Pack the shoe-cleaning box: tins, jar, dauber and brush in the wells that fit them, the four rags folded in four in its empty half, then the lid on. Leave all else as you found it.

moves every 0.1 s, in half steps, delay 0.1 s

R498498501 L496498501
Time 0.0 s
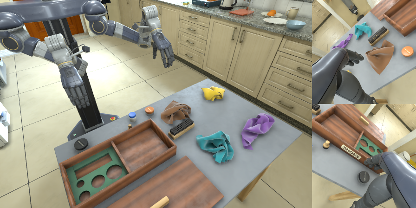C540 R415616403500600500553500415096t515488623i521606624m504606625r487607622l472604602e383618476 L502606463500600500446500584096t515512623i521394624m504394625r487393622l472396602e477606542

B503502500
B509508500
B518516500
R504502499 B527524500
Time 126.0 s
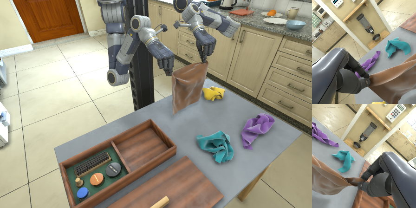C540 R510598418516597483563477426000t514541625i517552626m506545563r490542556l478541551e445620450 L555597446511597479455524586000t513460625i516447626m506455563r490457556l478458551e603581514

R479520505503500503500 L484520508503500503500
R482520502 L487520506504500501500
R489522499501500502500 L492524503504500501500
R497524497501500502500 L497526497
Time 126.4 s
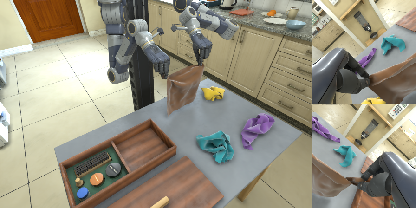C540 R506602418514598484563479426000t514541625i517552626m506545563r490542556l478541551e443623462 L551602448510598481455521587000t513460625i516447626m506455563r490457556l478458551e601583513

R502526493503500501500 L504526492501500502500e501502515
R506528487503500501500 L508526487e503500516
R511530482503500503500 L511528482503500501500e503502514
R512532479503502503500 L512530479505500503500
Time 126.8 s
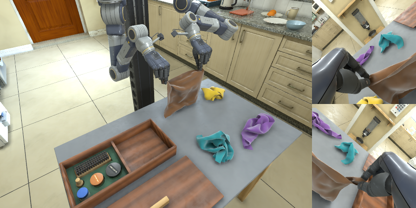C540 R506608417513598486564481425000t514541625i517552626m506545563r490542556l478541551e444624470 L552608446509598483455519587000t513460625i516447626m506455563r490457556l478458551e601585515

R514532474503502503500 L515532476505500503500
R516532473503500503500 L516532473505500503500
R516530473503500503500 L516530473505500503500
R516530473503500503500 L516530473503500503500
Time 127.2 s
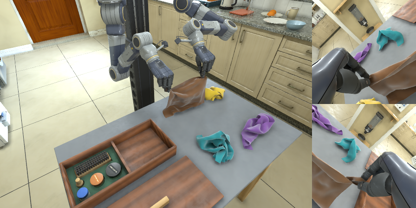C540 R510616411510599489564485424000t514541625i517552626m506545563r490542556l478541551e443624468 L555616440507599487454515588000t513460625i516447626m506455563r490457556l478458551e601586517

R516530473503500503500 L516530473503502503500
R516530473503500503500 L516530473505500503500e501498496
R518528473505500503500 L518528471e499498492
R518528471 L516526471503500501500e497502492
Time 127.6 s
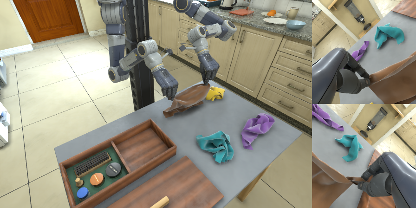C540 R514623405507599492564489424000t514541625i517552626m506545563r490542556l478541551e443623463 L559623434505599491454510588000t513460625i516447626m506455563r490457556l478458551e600586517

R516526471503500501500 L516526473503500503500e497502492
R517524475503500503500 L516524473503500503500
R516522473 L516522473503500501500
R516524473503500501500 L516524473503500501500
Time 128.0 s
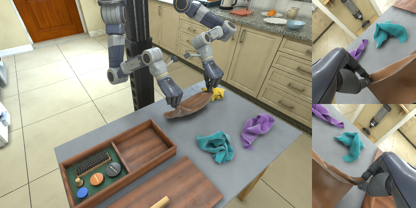C540 R518630397504600495564493424000t514541625i517552626m506545563r490542556l478541551e444622455 L564630426503600494454507589000t513460625i516447626m506455563r490457556l478458551e599587515

R516524473503500503500 L516524473503500501500
R516524471503500503500 L516524473503500503500
R516524473503500501500e502488468 L516524473505500503500
R516524473503500501500 L518524473
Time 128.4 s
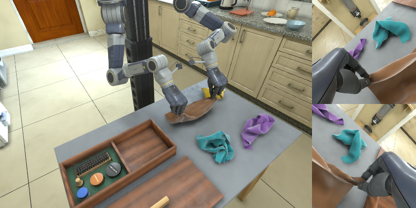C540 R522635392502600498565497424000t514541625i517552626m506545563r490542556l478541551e445620450 L567635421501600497454504589000t512460625i516447626m506455563r490457556l478458551e599587512

R516524471503500501500 L516524471503500501500e495494480
R515522476503500503500 L515522476503500501500e495494480
R510512486 L510512486
L503502497500500500500
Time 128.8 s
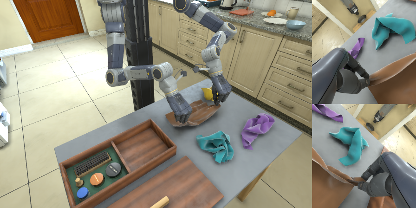C540 R526641386500600500565500424000t513541625i517552626m506545563r490542556l478541551e446617444 L571640415500600500454500589000t512460625i516447626m506455563r490457556l478458551e597586508

R499498503
hold
hold
hold
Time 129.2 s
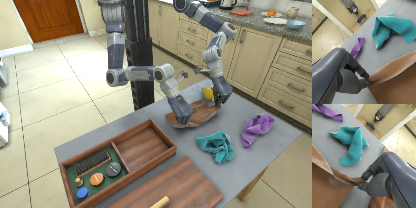C540 R526641385500600500565500424000t513541625i517552626m506545563r490542556l478541551e446617443 L572641414500600500454500589000t512460625i516447626m506455563r490457556l478458551e597586508

hold
hold
hold
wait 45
R506502492 L506502492
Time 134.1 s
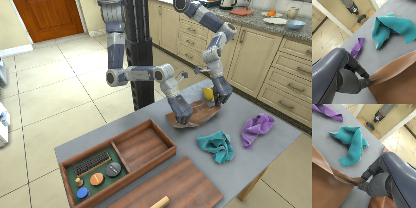C540 R526641385500600500565500424000t513541625i517552626m506545563r490542556l478541551e446617443 L572641414500600500454500589000t512460625i516447626m506455563r490457556l478458551e597586508

R511504482 L513506481
R512506479 L514506478
R511506477 L514506480
R512506479 L514506480
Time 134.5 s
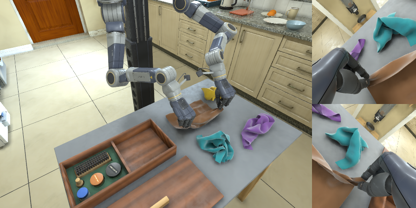C540 R529643380500600500565500424000t513541625i517552626m506545563r490542556l478541551e448615439 L575643409500600500454500589000t512460625i516447626m506455563r490457556l478458551e596586505

R513506481 L514504480
R512506479 L514504480
R512504479 L513506481e497492484
R507502489
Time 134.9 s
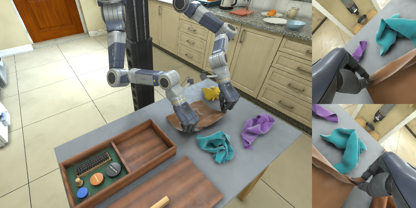C540 R532644375500600500565500424000t513541625i517552626m506545563r490542556l478541551e450613435 L578644405500600500454500589000t512460625i516447626m506455563r490457556l478458551e595585502

L502500499
R499498503 L499498503
hold
hold
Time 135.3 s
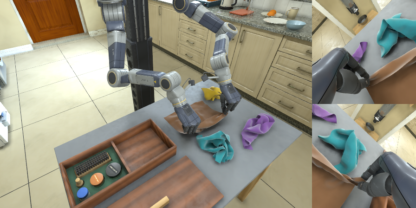C540 R532644375500600500565500424000t513541625i517552626m506545563r490542556l478541551e451612435 L579644404500600500454500589000t512460625i516447626m506455563r490457556l478458551e595585502

hold
hold
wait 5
R494490513 L494490513
R487482523 L487480523
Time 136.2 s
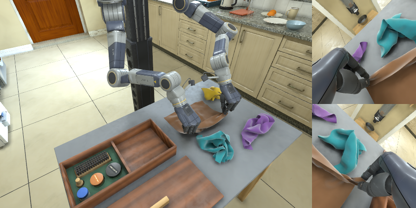C540 R532644375500600500565500424000t513541625i517552626m506545563r490542556l478541551e450613436 L578644404500600500454500589000t512460625i516447626m506455563r490457556l478458551e596585502

R484478527 L484478529
R484478527 L484478529
R486480526 L486480526
R486482526 L486484526e508494512
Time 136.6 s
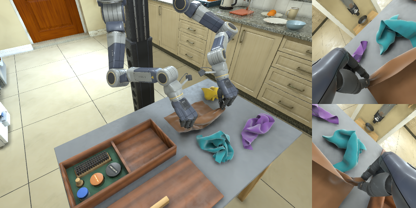C540 R529640380500600500565500424000t513541625i517552626m506545563r490542556l478541551e449614438 L576640410500600500454500589000t512460625i516447626m506455563r490457556l478458551e597585505

R484486527 L484488527
R484490529 L484490527
R484494529 L484494529
R484496527 L484496529
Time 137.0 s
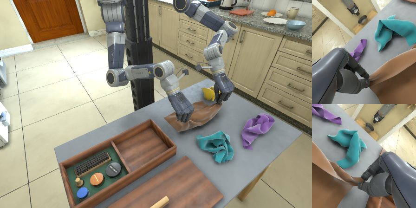C540 R526637386500600500565500424000t513541625i517552626m506545563r490542556l478541551e446617444 L572637416500600500454500589000t512460625i516447626m506455563r490457556l478458551e599585510

R484496529 L484496527
R484498529 L484496527
R484500527e490510520 L484498529e504502513
R482502529e489510523 L482502529e504502513
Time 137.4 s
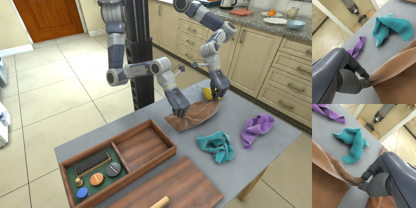C540 R523637392500600500565500424000t513541625i517552626m506545563r490542556l478541551e445619448 L569636421500600500454500589000t512460625i516447626m506455563r490457556l478458551e599587512

R482506529 L482506529
R482510529 L482510529
R483514531 L482514529
R483516531 L482518529
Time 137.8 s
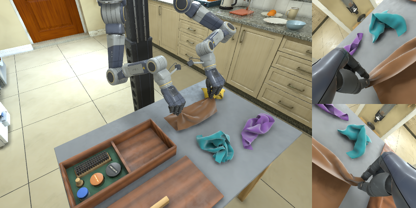C540 R519638398500600500565500424000t513541625i517552626m506545563r490542556l478541551e443622456 L565638427500600500454500589000t512460625i516447626m506455563r490457556l478458551e599588516

R484518529 L484518529
R486520526 L484518529
R485520524 L486520526e499506515
R486520522 L488520521
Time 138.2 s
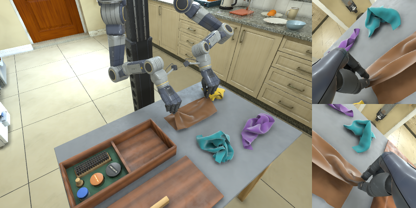C540 R515643405500600500565500424000t513541625i517552626m506545563r490542556l478541551e443624471 L561643434500600500454500589000t512460625i516447626m506455563r490457556l478458551e598592521

R487520519 L489520518
R489522518 L489522518
R489522518 L489522518
R491520516 L491520518
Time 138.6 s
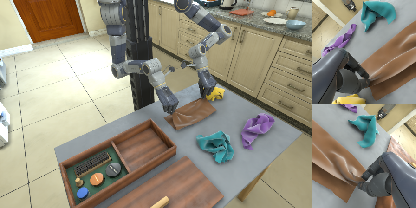C540 R513647408500600500565500424000t513541625i517552626m506545563r490542556l478541551e445624479 L560647438500600500454500589000t512460625i516447626m506455563r490457556l478458551e597594523

R495510510
R497504503 L497502503
R498500501 L498500501
hold
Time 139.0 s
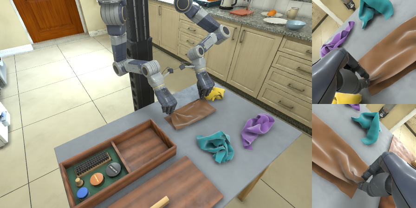C540 R512650410500600500565500424000t513541625i517552626m506545563r490542556l478541551e446624484 L558650440500600500454500589000t512460625i516447626m506455563r490457556l478458551e596595525

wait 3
R499498503
hold
hold
R496506506500498500500 L501506502
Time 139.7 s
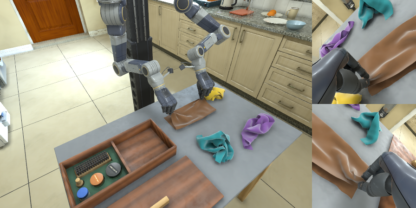C540 R512650410500600500565500424000t513541625i517552626m506545563r490542556l478541551e445624484 L558650440500600500454500589000t512460625i516447626m506455563r490457556l478458551e596595525

R494514508 L501514504500498500500
R493516511500496500500 L502518506
R493516511500494500500 L504518505500498500500
R495516510 L504518505500498500500
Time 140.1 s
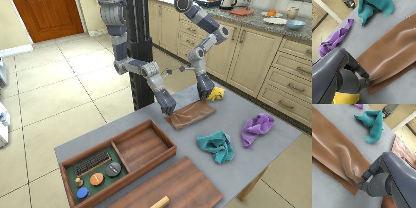C540 R511653412500600500567500426000t513541625i517552626m506545563r490542556l478541551e446624488 L559653440500600500453500588000t512460625i516447626m506455563r490457556l478458551e595596526

R494516508499496498500 L501518504500498500500
R492516509 L501518504500498500500
R492514509500496500500 L502516506500498500500
R496508506 L501508504
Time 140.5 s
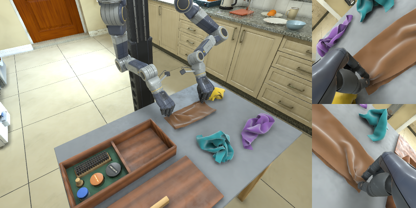C540 R510657414500600500569500428000t513541625i517552626m506545563r490542556l478541551e448622494 L560658441500600500452500588000t512460625i516447626m506455563r490457556l478458551e594598528

hold
R499500503
hold
Rt503519492
Rt503511495i502490496m500500502r500500502l500499501 Lt504489495i502512495m500501503r500501502l500501501
Rt502495499i500505500m500499507r500499503l501498506 Lt504504499i500495500m500501506r500501504l501502505
